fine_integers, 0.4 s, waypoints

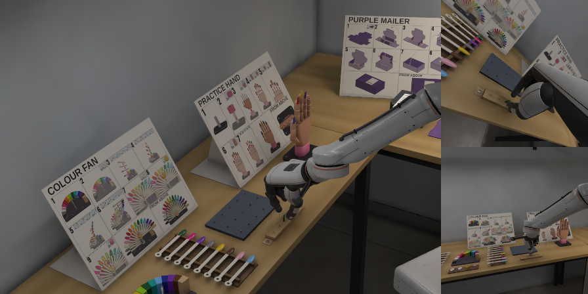R 446 355 52, 18 -13 -98, 95 29 14, 6, tips 21 47 177, 22 86 178, 9 62 106, -14 57 94, -30 55 84. Base. Camera -857 1221 1200, 76 -40 -51, -49 -87 -6
44605,35466,5239,17447,23420,88,595,2138,4680,17673,2203,8630,17789,924,6180,10563,-1395,5674,9379,-2994,5517,8423,0,0,0

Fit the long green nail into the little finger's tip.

44460,35571,4468,17446,23421,88,0,2138,5180,17673,2302,8176,17796,916,6223,10541,-1402,5688,9341,-3011,5578,8341,4,-2,0
